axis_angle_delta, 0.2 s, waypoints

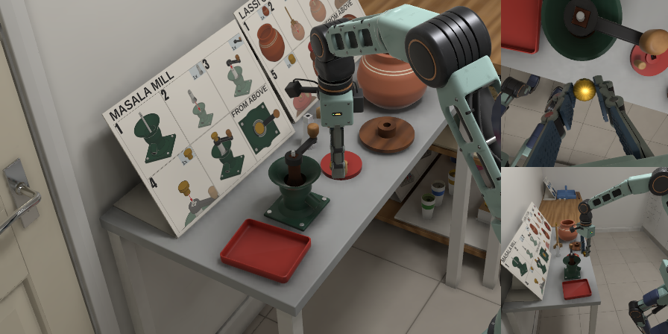R 556 -100 139, -1 0 -100, 74 -68 -1, 30. Camera -358 805 1202, 62 -46 -64, -65 -75 -9

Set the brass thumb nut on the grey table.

position: -0.7 -0.8 -5.0; rotation: 0.00 0.00 -1.00 11.2; gripper: 2.1
